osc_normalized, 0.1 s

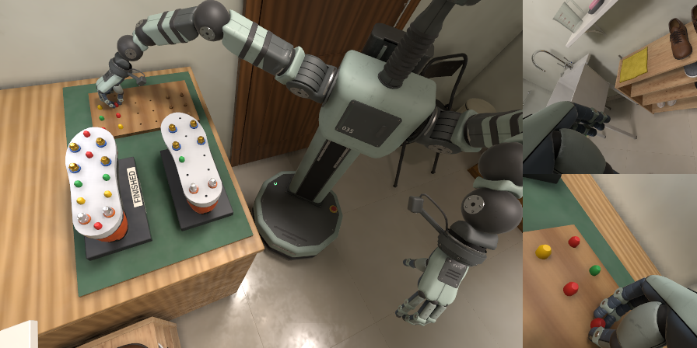R 285 -776 39, 0 0 -100, 77 -63 0, 7, tips 13 28 105, 21 48 106, 5 47 106, -8 33 52. L 545 135 249, 0 0 -100, -100 0 0, 81, tips 13 10 103, 18 -89 104, 3 -89 105, -11 -90 102. Base. Camera 750 -158 737, -53 -8 -84, -38 91 15

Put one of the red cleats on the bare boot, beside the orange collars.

[0.000, 0.000, 0.000, 0.000, 0.000, 0.000, 1.00, 0.000, 0.000, 0.000, 0.000, 0.000, 0.000, 0.000, 0.000, 0.000, 0.000, 0.000, 0.000, 0.000, 0.000, 0.000, 0.000, 0.000, 0.000, -1.00, 0.000, 0.000, 0.000, 0.000, 0.000, 0.000, 0.000, 0.000, 0.000, 0.000, 0.000, 0.000, 0.000, 0.000, 0.000]
